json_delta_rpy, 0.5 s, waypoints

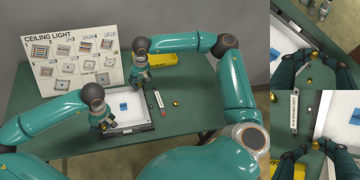R 525 -86 70, 0 -1 -100, -2 100 -1, 14, tips 0 -17 145, 12 14 146, -12 15 147. L 386 144 70, 0 0 -100, -41 91 0, 15, tips 0 16 145, 12 -15 146, -12 -16 146. Base. Camera 65 158 738, 53 -25 -81, -41 -91 1

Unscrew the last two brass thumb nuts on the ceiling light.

{"right": {"position": {"x": 1.9, "y": 1.4, "z": 0.2}, "rotation": {"roll": 0.4, "pitch": 0.6, "yaw": 54.1}, "grip": 0.00, "thumb": {"thumb_x": 0.0, "thumb_y": 16.3, "thumb_z": -7.0}, "index": {"index_x": 0.0, "index_y": -10.8, "index_z": -4.1}, "middle": {"middle_x": 0.0, "middle_y": -12.6, "middle_z": -5.3}}, "left": {"position": {"x": -0.3, "y": -1.2, "z": 0.3}, "rotation": {"roll": 0.1, "pitch": 0.0, "yaw": 53.8}, "grip": 0.00, "thumb": {"thumb_x": 0.0, "thumb_y": -11.6, "thumb_z": -4.5}, "index": {"index_x": 0.0, "index_y": 8.6, "index_z": -2.9}, "middle": {"middle_x": 0.0, "middle_y": 9.5, "middle_z": -3.0}}}
